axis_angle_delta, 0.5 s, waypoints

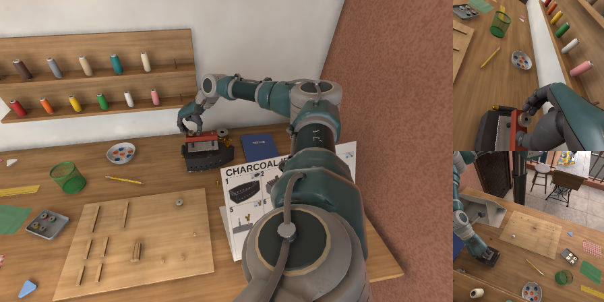R 526 -555 180, -2 -1 -100, 98 22 -2, 34, tips 15 22 125, 24 71 125, 7 72 125, -10 40 66, -22 39 60. Base. Head -60 45. Camera 93 -77 704, 36 -61 -71, -86 -51 0

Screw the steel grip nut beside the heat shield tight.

position: 0.3 0.0 0.1; rotation: 0.02 -0.01 1.00 37.5; gripper: 3.4; thumb: 0.0 0.0 0.0; middle: 0.0 0.0 0.0; ring: 0.0 0.0 0.0; little: 0.0 0.0 0.0
base: 0.0 0.0 0.0
